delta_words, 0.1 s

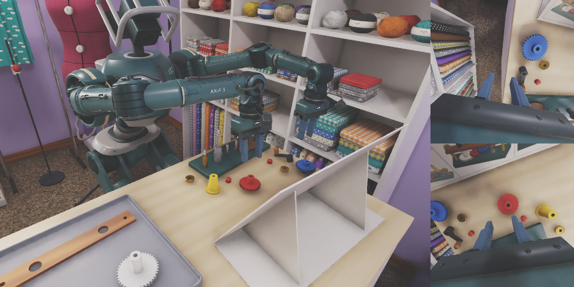R 123 430 664, 10 99 -14, -85 1 -53, 41. L 325 433 813, -1 100 -1, -83 -1 -55, 35. Base. Camera 520, 2 51 86, 100 -4 0

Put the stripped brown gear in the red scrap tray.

R right 2 up 17 away 45 tipnear 8 ccw 3 tipright 5 L right 0 B500500500
